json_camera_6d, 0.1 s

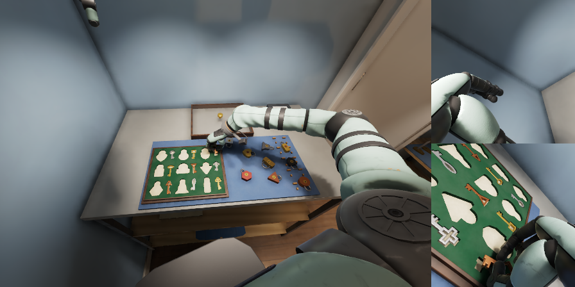R -5 28 674, -3 66 75, -100 -2 -2, 0, tips 15 30 90, 17 43 92, 6 37 55. L -195 -214 242, -21 59 78, 46 76 -45, 81, tips 13 10 103, 18 -89 104, 3 -90 105. Base. Head -22 45. Camera 564, 3 -65 -76
{"right": {"position": [-0.005, 0.028, 0.674], "rotation": [0.003, 0.753, -0.658, -1.000, -0.017, -0.023], "gripper": 0.000, "thumb": [0.015, 0.030, 0.090], "index": [0.017, 0.043, 0.092], "middle": [0.006, 0.037, 0.055]}, "left": {"position": [-0.195, -0.214, 0.242], "rotation": [0.860, -0.265, 0.436, 0.463, 0.764, -0.450], "gripper": 0.081, "thumb": [0.013, 0.010, 0.103], "index": [0.018, -0.089, 0.104], "middle": [0.003, -0.090, 0.105]}, "base": [0.000, 0.000, 0.000], "head": [-0.388, 0.780]}

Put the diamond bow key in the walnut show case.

{"right": {"position": [-0.006, 0.029, 0.674], "rotation": [0.000, 0.755, -0.656, -1.000, -0.018, -0.021], "gripper": 0.000, "thumb": [0.016, 0.033, 0.089], "index": [0.017, 0.039, 0.089], "middle": [0.006, 0.037, 0.055]}, "left": {"position": [-0.195, -0.214, 0.242], "rotation": [0.860, -0.266, 0.435, 0.463, 0.764, -0.450], "gripper": 0.081, "thumb": [0.013, 0.010, 0.103], "index": [0.018, -0.089, 0.104], "middle": [0.003, -0.090, 0.105]}, "base": [0.000, 0.000, 0.000], "head": [-0.387, 0.780]}
